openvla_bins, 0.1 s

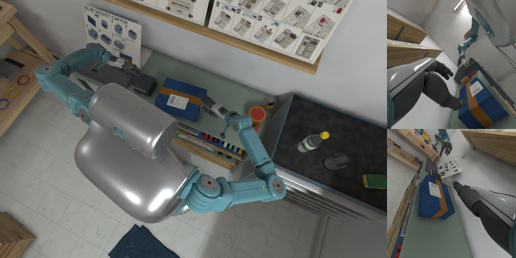R 106 -72 1088, -13 15 98, -57 -82 4, 30, tips 56 104 74, 26 143 97, 4 153 102. L -322 -290 1125, 61 46 64, -72 -1 69, 70, tips 15 -4 124, 21 -89 126, 4 -90 125. Base. Camera 2072, -1 -34 -94

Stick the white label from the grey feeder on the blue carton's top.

done
